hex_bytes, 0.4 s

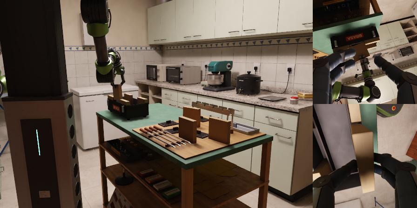R -294 222 1752, -15 98 -10, -84 -18 -51, 20, tips 0 -20 145, 12 17 146, -12 17 146. L -601 150 1563, 58 60 55, -44 -34 83, 33, tips 0 26 146, 12 -25 147, -12 -25 147. Base. Camera 440, 0 20 98, 100 2 0

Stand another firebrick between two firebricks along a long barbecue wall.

8577CE8BF7C177C7E7F618008008008008008008008008007FC7FB800800800800BCB800800800800800800800800800800800800
